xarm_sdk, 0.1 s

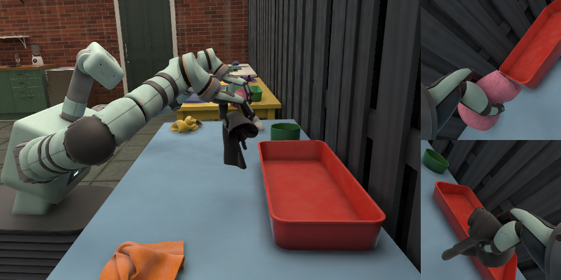R 663 -149 203, 20 5 -98, 94 26 21, 26, tips 13 20 104, 18 58 105, 3 58 105. L 690 212 201, 20 -5 -98, -95 25 -21, 29, tips 12 -13 104, 18 -55 105, 4 -55 105. Base. Camera 636 -1001 425, -5 96 -29, 100 4 -4
right.set_servo_cartesian([662.7, -149.1, 202.6, 168.1, 0.0, 105.6])
right.set_gripper_position(271)
right.move_thumb(12.5, 19.6, 104.3)
right.move_index(17.7, 57.6, 105.3)
right.move_middle(3.5, 58.2, 104.7)
left.set_servo_cartesian([690.0, 211.6, 200.7, -168.1, 0.2, -104.7])
left.set_gripper_position(305)
left.move_thumb(12.1, -13.4, 104.3)
left.move_index(17.8, -54.9, 105.2)
left.move_middle(3.5, -55.0, 105.0)
base.move(0.0, 0.0, 0.0)

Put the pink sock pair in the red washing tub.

right.set_servo_cartesian([662.7, -149.2, 202.7, 168.1, 0.0, 105.6])
right.set_gripper_position(251)
right.move_thumb(13.1, 21.6, 104.9)
right.move_index(17.6, 56.8, 104.9)
right.move_middle(3.4, 58.4, 104.5)
left.set_servo_cartesian([689.9, 211.5, 200.9, -168.1, 0.2, -104.7])
left.set_gripper_position(272)
left.move_thumb(12.6, -15.3, 104.2)
left.move_index(17.9, -53.2, 104.4)
left.move_middle(3.5, -54.8, 104.1)
base.move(0.2, -0.1, 0.0)
